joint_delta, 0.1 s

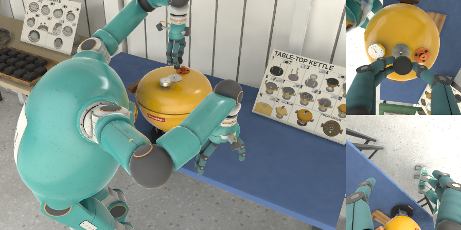R joints 107 110 -66 122 -66 96 35, 370 -369 253, -1 0 -100, -100 -9 1, 122, tips 0 -70 146, 12 69 146, -12 69 147. L joints 132 64 -64 111 -56 105 135, 375 109 357, -2 1 -100, 64 77 -1, 33, tips 0 25 145, 12 -25 147, -12 -26 147. Torso joints 407. Base. Camera 21 -1119 987, 22 79 -57, 96 -27 -1

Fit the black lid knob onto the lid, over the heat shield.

R500500500500501500500499t500499499i500500500m500499500 L501479502489496496490485t500487496i500511497m500511497 B500500500
